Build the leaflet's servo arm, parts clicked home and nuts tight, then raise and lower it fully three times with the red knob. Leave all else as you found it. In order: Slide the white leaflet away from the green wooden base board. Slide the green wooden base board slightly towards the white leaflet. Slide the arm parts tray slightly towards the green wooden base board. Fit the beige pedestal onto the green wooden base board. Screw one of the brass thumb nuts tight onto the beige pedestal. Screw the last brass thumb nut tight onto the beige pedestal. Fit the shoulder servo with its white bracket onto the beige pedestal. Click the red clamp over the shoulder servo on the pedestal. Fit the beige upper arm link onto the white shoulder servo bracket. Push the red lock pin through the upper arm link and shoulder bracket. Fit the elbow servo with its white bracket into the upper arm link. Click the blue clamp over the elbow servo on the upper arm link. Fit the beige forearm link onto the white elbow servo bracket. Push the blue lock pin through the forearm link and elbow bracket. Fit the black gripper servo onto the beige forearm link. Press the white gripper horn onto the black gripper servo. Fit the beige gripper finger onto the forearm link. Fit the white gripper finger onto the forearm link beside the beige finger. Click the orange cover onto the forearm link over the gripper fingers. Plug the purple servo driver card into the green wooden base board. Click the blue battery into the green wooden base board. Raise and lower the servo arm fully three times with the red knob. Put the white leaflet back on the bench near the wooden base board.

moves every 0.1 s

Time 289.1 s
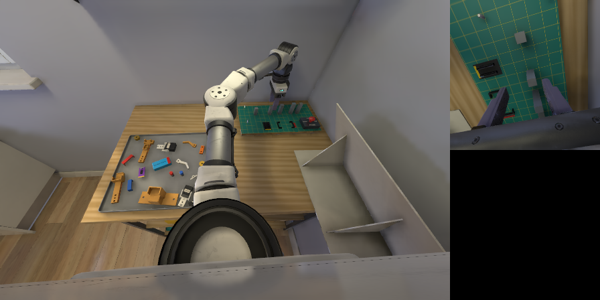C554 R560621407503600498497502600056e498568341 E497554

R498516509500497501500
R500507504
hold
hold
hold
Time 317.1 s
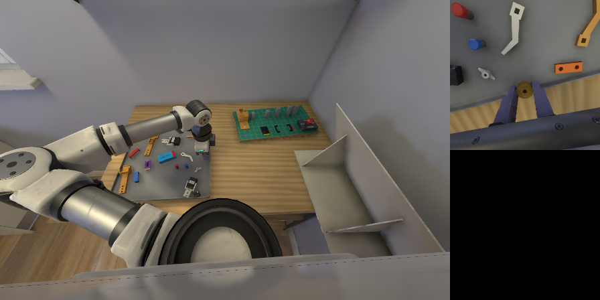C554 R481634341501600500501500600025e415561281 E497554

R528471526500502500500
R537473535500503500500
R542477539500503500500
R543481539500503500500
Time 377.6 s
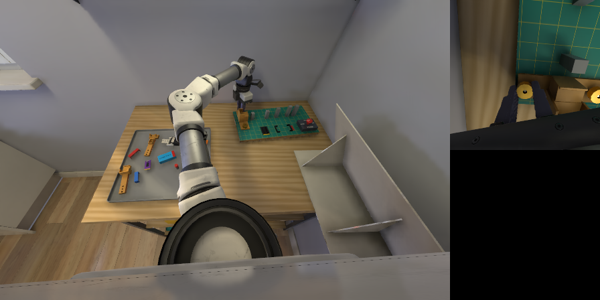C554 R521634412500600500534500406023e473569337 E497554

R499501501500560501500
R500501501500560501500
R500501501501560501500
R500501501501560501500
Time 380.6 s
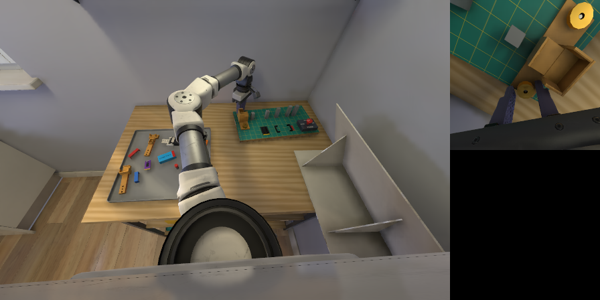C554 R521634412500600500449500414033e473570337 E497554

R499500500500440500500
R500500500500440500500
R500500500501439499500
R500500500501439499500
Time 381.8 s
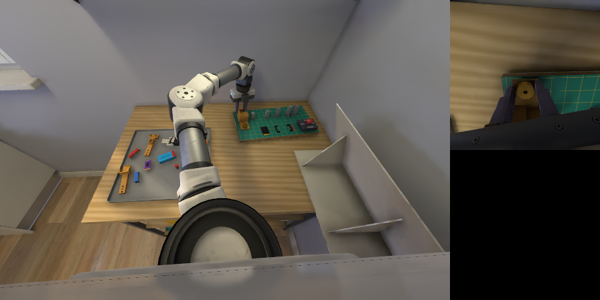C554 R521635412500600499590500543033e474566337 E497554

R500500500500440500500
R500500501500440500500
R501499501501440500500
R501499500501440500500
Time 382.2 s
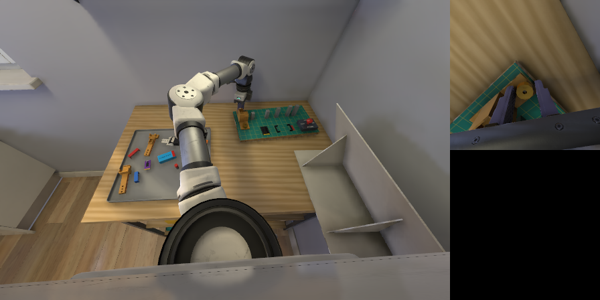C554 R522634412500600500528500596033e474566337 E497554

R501500500500440499500
R500500500500443499500
R500500500500463500500
R500500500500485500500
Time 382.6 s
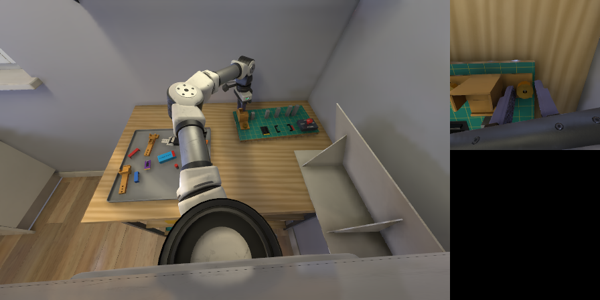C554 R522634412500600500465500594033e474564337 E497554

hold
hold
R500500500500500500467
hold
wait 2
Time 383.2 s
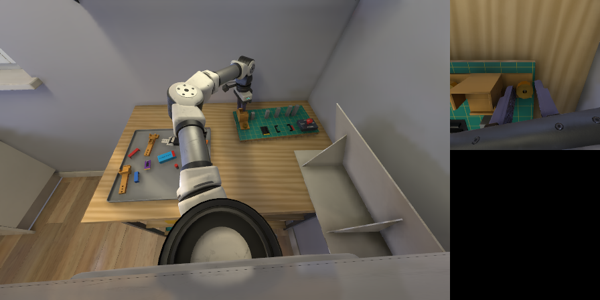C554 R522634412501600500464500593031e474564337 E497554

hold
hold
R500500500500504500500
R500500500500524500500
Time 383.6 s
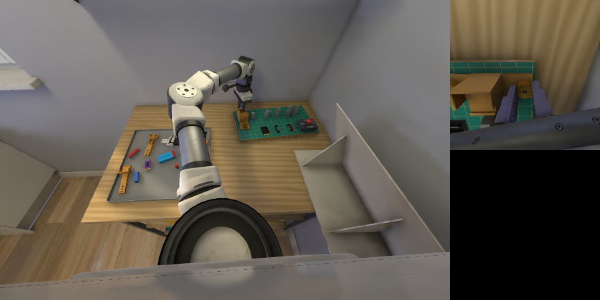C554 R522634412501600500466500594023e474564337 E497554

R499501500500546500500
R499501499500557501500
R499501500500559501500
R499501500500560501500
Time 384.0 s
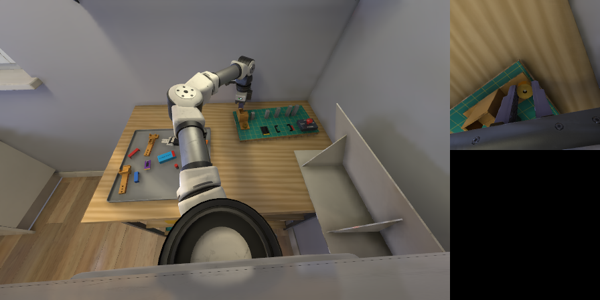C554 R522634412501600500536500593023e473565337 E497554

R499501500500561501500
R499501500499561501500
R498501500499560501500
R498501500500560501500
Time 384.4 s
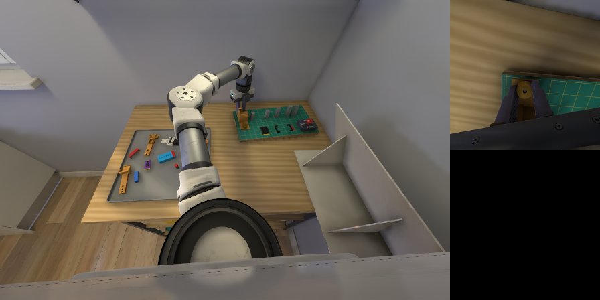C554 R522634412500600499594500535023e473567337 E497554

R499501501500560501500
R499501501500560501500
R499501501500560501500
R499501501500560501500
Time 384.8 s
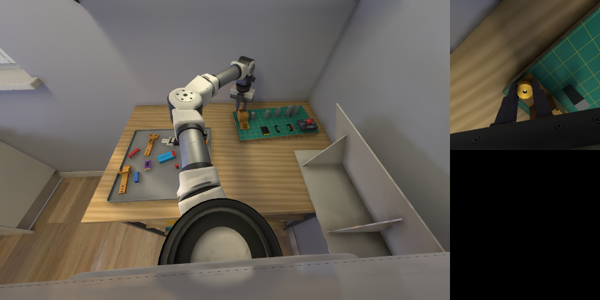C554 R521634412500600499588500453023e473568337 E497554

R499501501500560501500
R499501501500560501500
R499501501500560501500
R500501501500560501500
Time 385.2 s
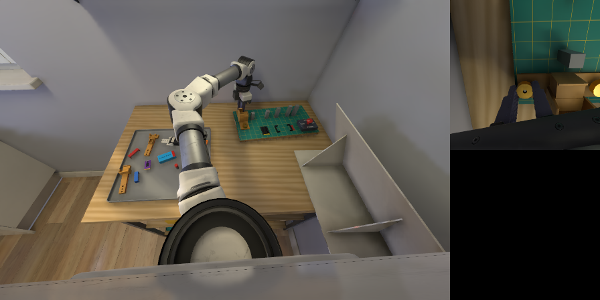C554 R521634412500600500523500403023e473569337 E497554

R500501501500561501500
R500501501500561501500
R500501501500560501500
R500501501500560500500
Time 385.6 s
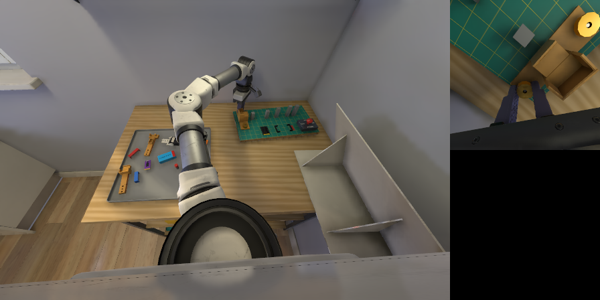C554 R521634412500600500443500418023e473570337 E497554

R500501501500560500500
R501501500500560501500
R501501500500560500500
R501501500500561500500
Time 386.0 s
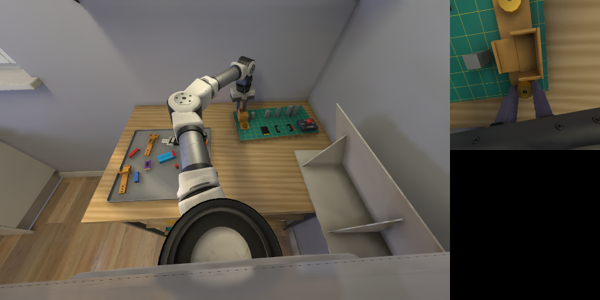C554 R522634412500600500401500489023e473571337 E497554

R500501500500557501500
R500501500500537500500
hold
hold
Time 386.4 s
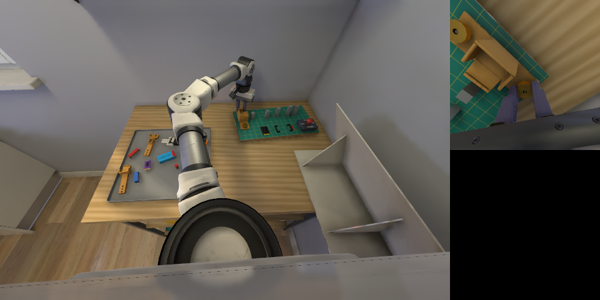C554 R522634412501600500409501541023e472571337 E497554

hold
R500501500500500500510
hold
hold
hold
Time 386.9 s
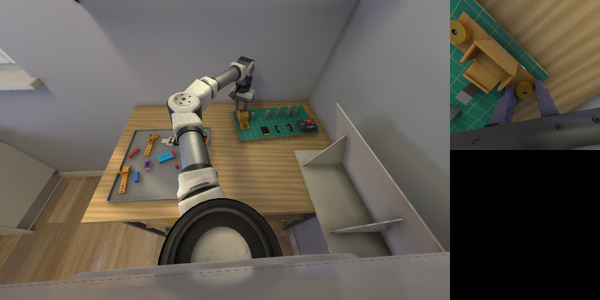C554 R522635412501600500409501541033e472571337 E497554

R500500500500487500500
R500499500500464500500
R500499501500446500500
R501499501501439500500
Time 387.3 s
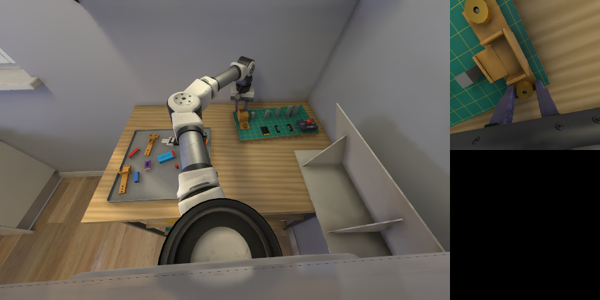C554 R522634412500600500400500500033e473571337 E497554

R500500500501438500500
R499500500500438500500
R499500500500438499500
R500500500500438499500
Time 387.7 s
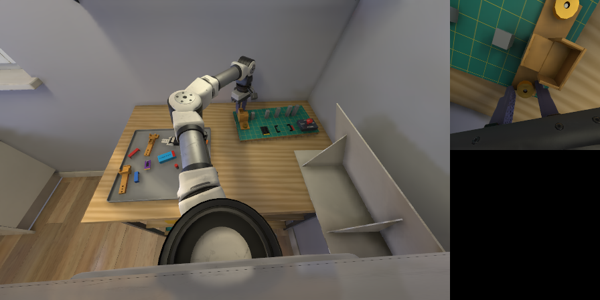C554 R522634412500600501435500424033e473570337 E497554

R500500500500438500500
R499500500500438500500
R500500500501438500500
R500500500501438499500
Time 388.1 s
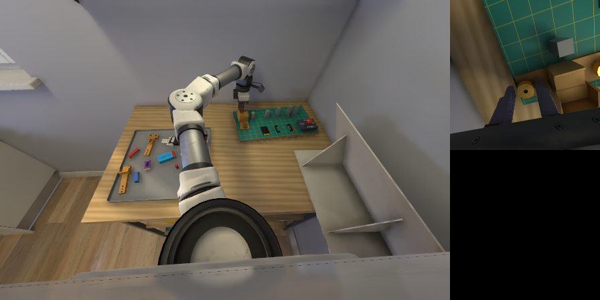C554 R521635412499600500517500401033e473569337 E497554

R500500499501438499500
R499500499500438500500
R500500500500438500500
R500500500500438499500
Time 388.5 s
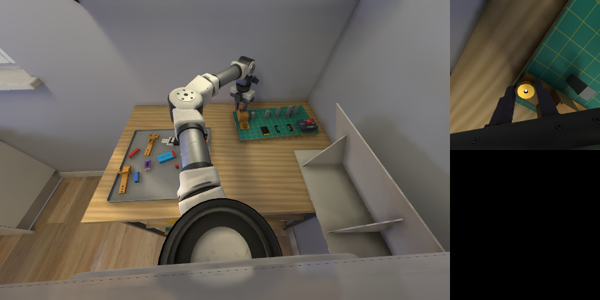C554 R521634412499600499586501450033e474568337 E497554

R500500499500438499500
R500500499500438500500
R501500500500451500500e500502500
R501500500500474500500
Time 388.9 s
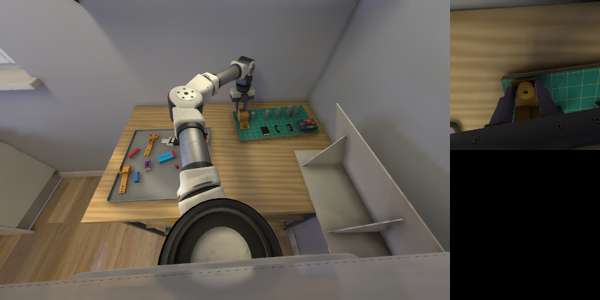C554 R521635412500600499596500528033e474567337 E497554

R500500500500492500500
hold
R500500500
R500500500500500500467
hold
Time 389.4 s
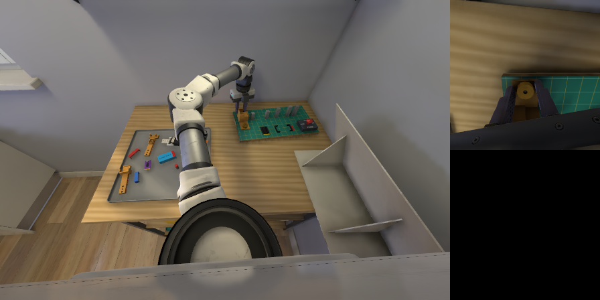C554 R521635412500600499594500535033e473568337 E497554

hold
hold
hold
hold
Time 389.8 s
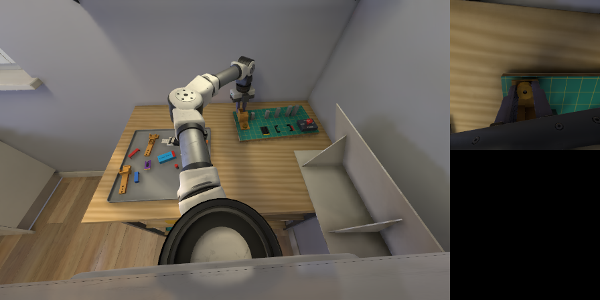C554 R521635412500600499594500535023e473568337 E497554

R499500500500514500500
R499500500500537500500
R499501500500555501500
R499501500500561501500
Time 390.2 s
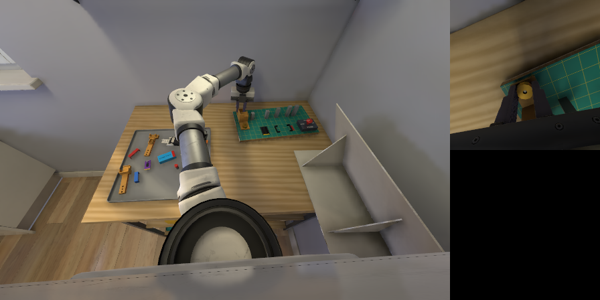C554 R521635412500600499598500482023e473568337 E497554

R499501500500562501500
R499501500500562501500
R499501501500563501500
R499501501500563501500
